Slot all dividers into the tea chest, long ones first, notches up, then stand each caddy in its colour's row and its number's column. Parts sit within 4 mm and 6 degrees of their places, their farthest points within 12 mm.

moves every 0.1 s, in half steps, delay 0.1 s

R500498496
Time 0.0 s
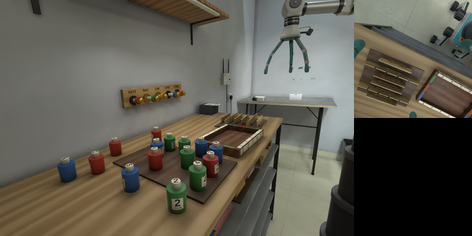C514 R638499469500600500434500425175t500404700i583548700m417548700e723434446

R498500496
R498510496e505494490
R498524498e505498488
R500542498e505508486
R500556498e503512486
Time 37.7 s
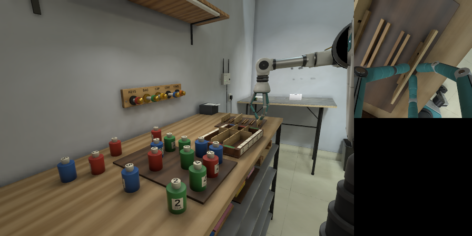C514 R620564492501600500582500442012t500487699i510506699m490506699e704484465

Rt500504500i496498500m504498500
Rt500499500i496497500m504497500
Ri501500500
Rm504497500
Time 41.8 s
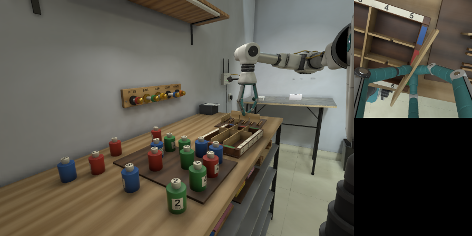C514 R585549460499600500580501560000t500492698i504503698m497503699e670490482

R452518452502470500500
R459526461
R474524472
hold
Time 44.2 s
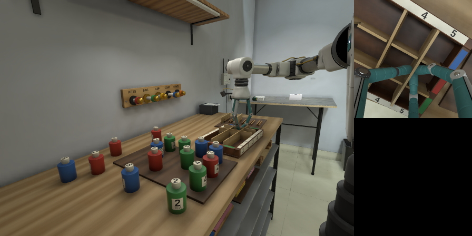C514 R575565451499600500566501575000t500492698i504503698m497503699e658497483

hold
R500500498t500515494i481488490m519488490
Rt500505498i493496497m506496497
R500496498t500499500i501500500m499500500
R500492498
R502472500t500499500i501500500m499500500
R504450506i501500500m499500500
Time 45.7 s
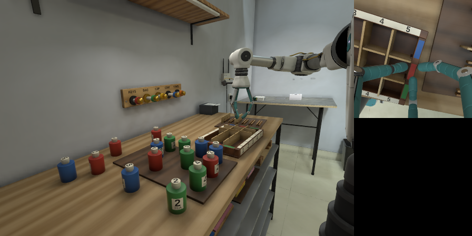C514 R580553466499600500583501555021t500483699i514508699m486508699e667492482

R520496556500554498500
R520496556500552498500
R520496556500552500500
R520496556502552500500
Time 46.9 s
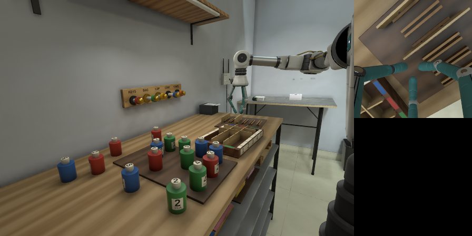C514 R590553494500600499596500473021t500483700i515508700m486508699e677491479

R521500560502552500500
R523504562502548500500
R523512560502536500500
R520520552
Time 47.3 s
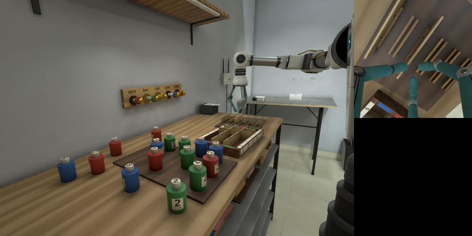C514 R593553504500600500585500448021t500483700i515508700m486508699e678490479

R513518535
hold
hold
hold
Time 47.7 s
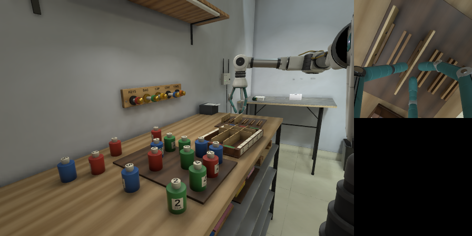C514 R595556510500600500582500443021t500483700i515508700m486508699e679490479

hold
R500516496500502500500
R502534496t500503500i497498500m502499501
R502546496t500505500i495497500m504498501
R500544496t500505500i495497500m504498500
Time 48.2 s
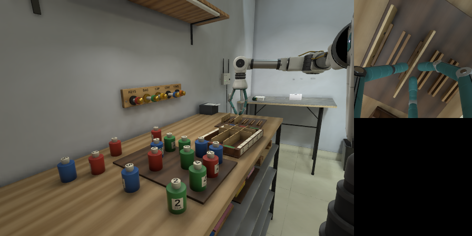C514 R595559509500600500582500442018t500485700i513507700m487508700e679491479

R500530496t500505500i495497500m506497500
Rt500505500i495497500m505497500
Rt500505500i495497500m505497500
Rt500500499i499499499m505496499
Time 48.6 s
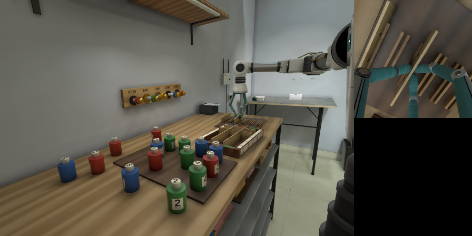C514 R595564509500600500582500442005t500490700i507505700m493505700e679492478

Rt500506498i493495497m507495497
Rt500515494i484489492m515490492
Rt500523491i475484487m523485487
R500494496t500523490i474484486m524484486
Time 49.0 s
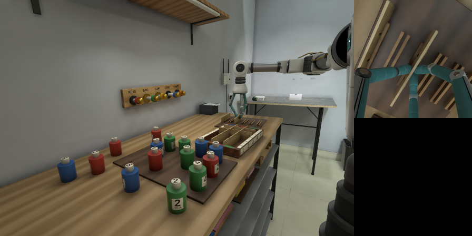C514 R595565509500600500582500442000t500491699i505503699m496503699e679492478

R500482496i475484486
R500468498i474484486m525484486
R500452498
R500446498
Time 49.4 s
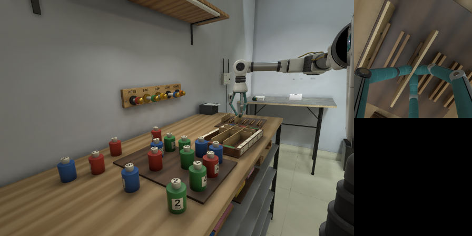C514 R595562509500600500582500442000t500492699i504504699m496504699e679492478

R500456498t500521491
R500472496
hold
hold
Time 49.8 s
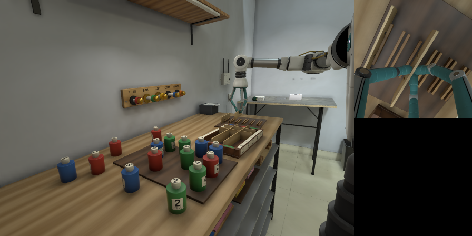C514 R595556509500600500582500442000t500492699i504504699m496504699e679491479

hold
hold
R495476490
R490458477500498498500
R476446450500492498500
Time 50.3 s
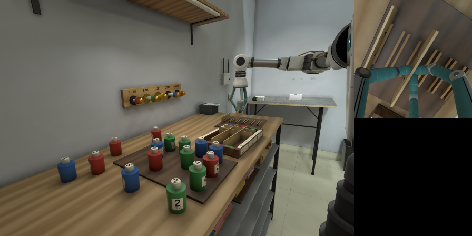C514 R595556509500600500582500442000t500492699i504504699m496504699e679490479

R464452423502482498500
R457466410502468496500
R457480408502458496500e471496510
R459490410502452496500
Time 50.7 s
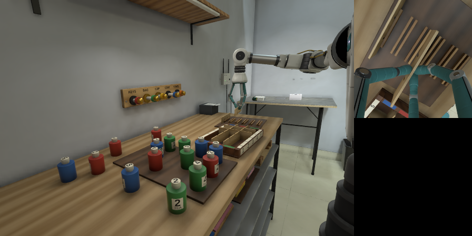C514 R591549500501600501586500448000t500492699i504504699m496504699e676490480

R461496413502448496500
R461496413502448496500
R461498415502446494500
R461498415502448494500
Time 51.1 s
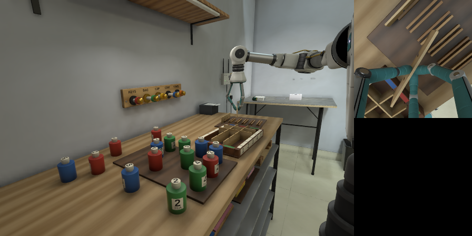C514 R585548487503600503596498473000t500492699i504504699m496504699e670489482

R461498415504446494500
R461498415504448496500
R461498415504448496500
R462498417502448496500
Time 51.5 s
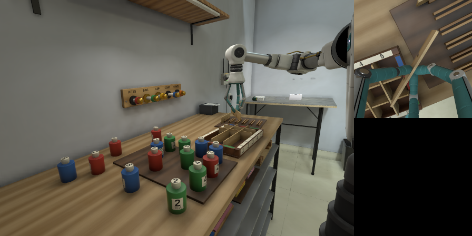C514 R578548474504600506600496501000t500492699i504504699m496504699e661490483

R463498415502448496500
R461498415502446496500e435498505
R461496415504446496500e433486505
R461496415504446496500e432474503
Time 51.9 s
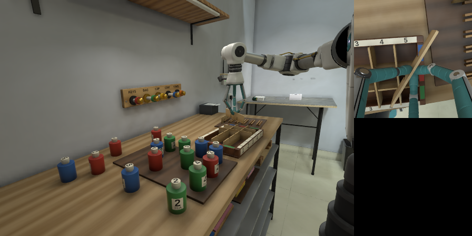C514 R572548462504600509595493529000t500492699i504504699m496504699e651491485

R463498415504448496500e426474498
R463498415502448496500e428466496
R463500415502448494500e422468494
R459504410502452496500
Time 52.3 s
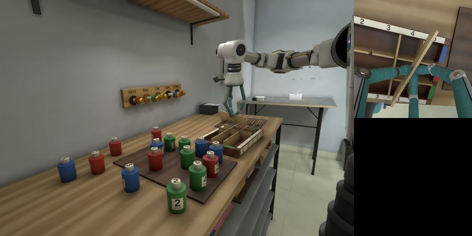C514 R566548449503599513583490555000t500492699i504504699m496504699e639487485

R457510406502456496500
R463522415502470498500
R471528434
R483526459
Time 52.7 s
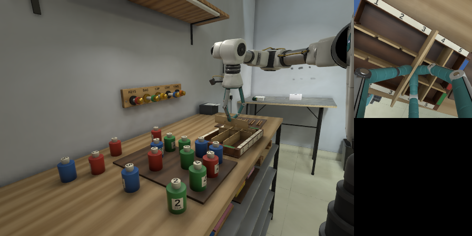C514 R560549436502599515567487573000t500492699i504504699m496504699e624485483

hold
hold
hold
R500498496
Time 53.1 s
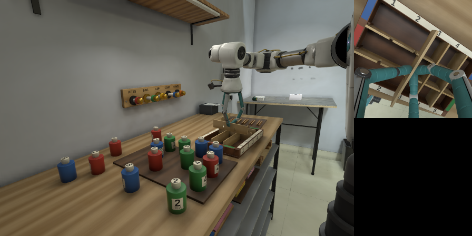C514 R557553431502599515565487575000t500492699i504504699m496504699e619487482

hold
R500498496498500502500
R500496498489500507500
R502496500481500515500
R504496502481502515500
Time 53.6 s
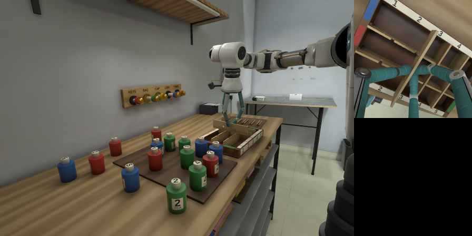C514 R557553431500599512565490575000t500492699i504504699m496504699e620487482

hold
hold
hold
hold
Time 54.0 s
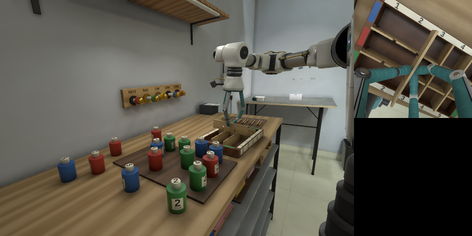C514 R557553431495600505566499575000t500492699i504504699m496504699e628489484

hold
R498504498
R498510498
R500514498
R500516498
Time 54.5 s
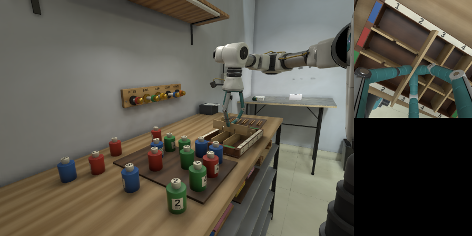C514 R557553431495600505566499575000t500492699i504504699m496504699e628489483

R500516498
R500518498
R500518498
R500520496
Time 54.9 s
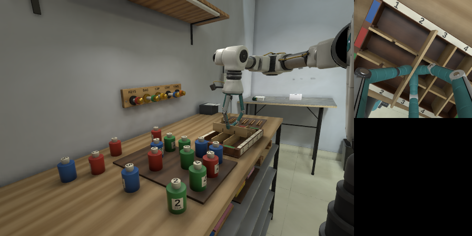C514 R557556431495600505566500575000t500493699i504504699m497504699e628491483

R500522496
R500526496
R500528498
R500528498
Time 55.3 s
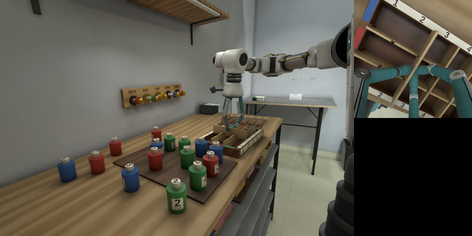C514 R557559431495600505566499575000t500493698i504504699m497504699e629492483

R500524498
R500522498500500502500
R498516498
hold
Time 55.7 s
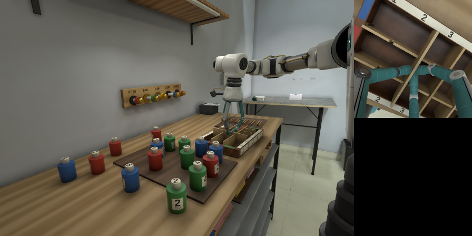C514 R557563431495600505566500575000t500493698i504504699m497504699e629494483

hold
hold
R500502498
hold
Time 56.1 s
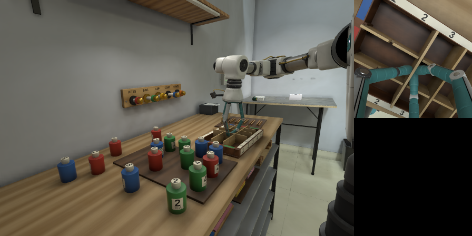C514 R557564431494600505566500575000t500493698i504504699m497504699e629495483

Rt500516494i480487490m519487490
R500500498t500505498i493496497m507496497
R500498498t500499500i501500500m499500500
R500496498t500499500i501500500m499500500
R500490498
R500470500
